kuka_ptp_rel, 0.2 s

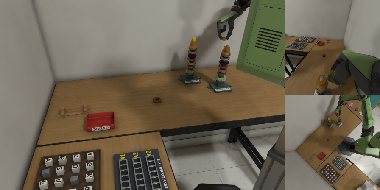R joints -46 119 79 62 100, 428 -392 288, -33 31 -89, 70 72 0, 7, tips 15 32 124, 15 63 125, 6 45 64, -10 42 57. Torso joints 749. Base. Camera -159 684 704, 63 -53 -56, -66 -75 -2

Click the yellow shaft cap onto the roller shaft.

PTP_REL {A1 -1.03, A2 1.02, A3 0.10, A4 1.68, A5 -2.18}
GRIP(0.0)
